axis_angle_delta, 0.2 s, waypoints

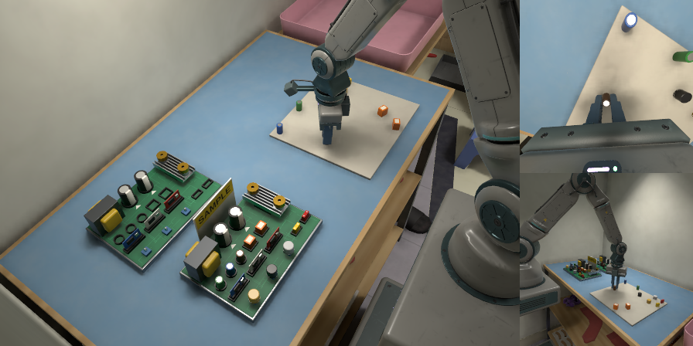R 468 -188 32, 0 0 -100, 51 -86 0, 14. Base. Camera 164 503 774, 39 -52 -76, -84 -54 -6

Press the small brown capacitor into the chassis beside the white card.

position: 0.3 0.6 2.0; rotation: 0.01 -0.08 -1.00 0.2; gripper: 0.0
base: 0.0 0.0 0.0
